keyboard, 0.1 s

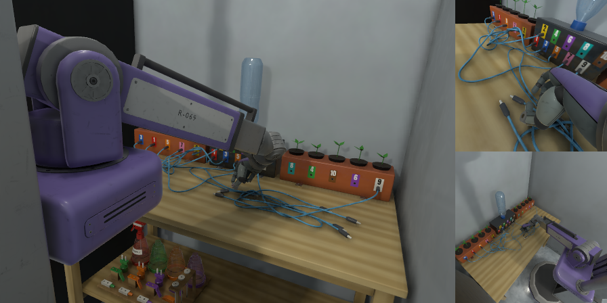R 37 415 949, -44 90 -4, -3 3 100, 8, tips 18 28 104, 18 67 105, 6 36 87, -9 32 79, -18 32 70. Base. Camera 444, 1 30 96, 100 -5 0

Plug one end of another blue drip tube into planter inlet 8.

> a7 f10 s1 e1
